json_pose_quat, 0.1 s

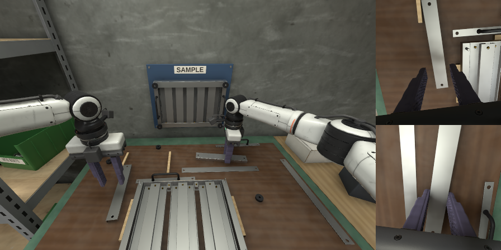R 593 -333 30, 0 0 -100, 93 -36 1, 34. L 528 119 107, 0 0 -100, -15 -99 0, 46. Base. Camera 157 -25 506, 82 -24 -52, -28 -96 0
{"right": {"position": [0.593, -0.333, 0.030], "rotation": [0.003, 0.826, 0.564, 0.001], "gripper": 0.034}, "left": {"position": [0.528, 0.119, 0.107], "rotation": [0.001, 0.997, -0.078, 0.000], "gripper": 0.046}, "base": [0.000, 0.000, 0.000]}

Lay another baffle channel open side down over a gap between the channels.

{"right": {"position": [0.585, -0.325, 0.063], "rotation": [0.003, 0.805, 0.593, 0.001], "gripper": 0.000}, "left": {"position": [0.528, 0.119, 0.108]}}
